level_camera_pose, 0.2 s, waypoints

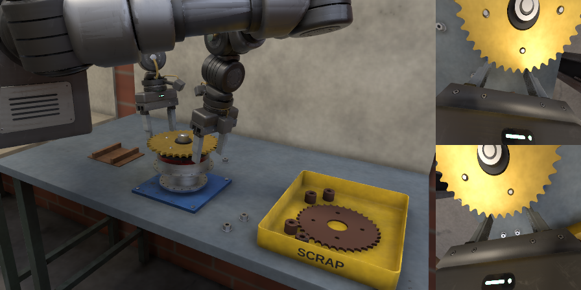R -12 338 808, -13 98 13, 71 1 71, 71. L -149 338 945, 13 98 -13, -71 0 -70, 70. Base. Camera 471, 1 36 93, 100 -3 0
R497584452487598513571501571071 L463584486513598487429500430070 B500500500

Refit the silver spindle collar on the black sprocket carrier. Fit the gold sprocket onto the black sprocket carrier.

R496586453485598515571500571070 L464586485515598485429500429069
